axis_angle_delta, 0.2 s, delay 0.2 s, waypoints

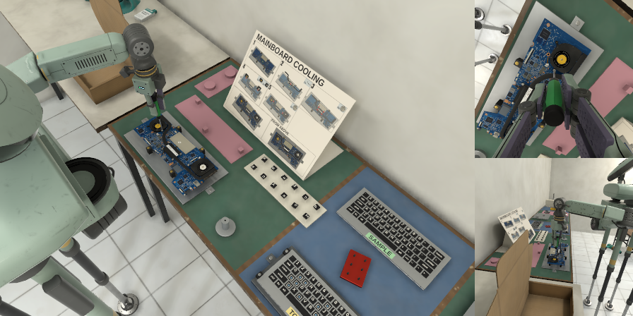R 539 259 150, 0 0 -100, 84 54 0, 20. Base. Camera 223 -519 974, 38 45 -81, 77 -64 0

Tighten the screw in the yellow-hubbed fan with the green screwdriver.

position: -0.1 0.1 -0.1; rotation: 0.00 0.00 1.00 8.0; gripper: 0.0
base: 0.0 0.0 0.0
